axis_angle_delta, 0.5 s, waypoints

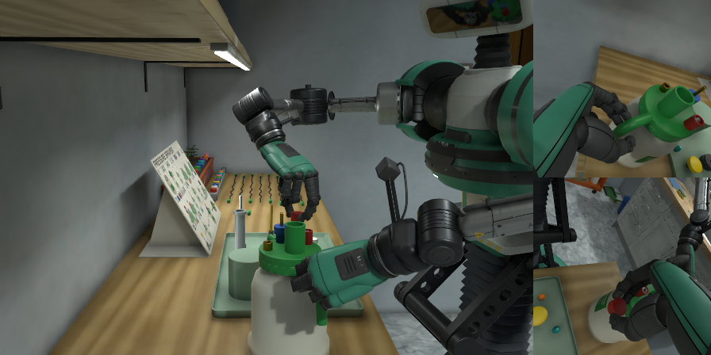R 410 4 228, -1 0 -100, -57 82 0, 19, tips 14 29 124, 24 63 126, 6 63 125, -10 42 56, -22 42 51. L 419 193 179, -5 -81 -58, -98 -6 17, 21, tips 15 -29 124, 24 -64 126, 6 -65 125, -10 -41 66, -22 -39 60. Base. Camera 622 859 474, -17 -96 -20, -98 17 1

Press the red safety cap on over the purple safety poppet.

right position: 0.8 6.5 1.9; rotation: 0.05 -0.02 1.00 7.6; gripper: 0.4; thumb: 0.2 1.4 -0.4; index: -0.1 -0.8 -0.3; middle: 0.0 -0.7 -0.3; ring: 0.0 0.0 0.0; little: 0.1 -0.1 0.1
left position: 0.0 0.0 0.1; gripper: 2.0; thumb: 0.0 -0.1 0.0; index: 0.0 0.0 0.0; ring: 0.0 0.0 0.0; little: 0.0 0.0 0.0
base: 0.0 0.0 0.0
